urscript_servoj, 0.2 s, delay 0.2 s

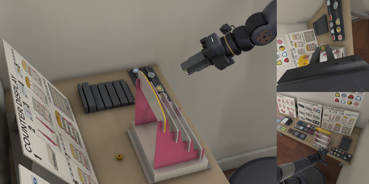R joints 13 24 121 -4 -17 75, 516 -101 163, 78 -16 -61, -63 -18 -76, 22. Torso joints 495. Base. Camera 827 705 788, -15 -75 -65, -98 18 3
servoj([0.2302, 0.4202, 2.1072, -0.0751, -0.3044, 1.3171])
rq_move(203)
set_torso([0.495])
set_base([0.000, 0.000, 0.0000])

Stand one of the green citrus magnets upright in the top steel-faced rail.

servoj([0.0825, 0.5290, 2.1925, -0.1098, -0.7569, 1.4538])
rq_move(215)
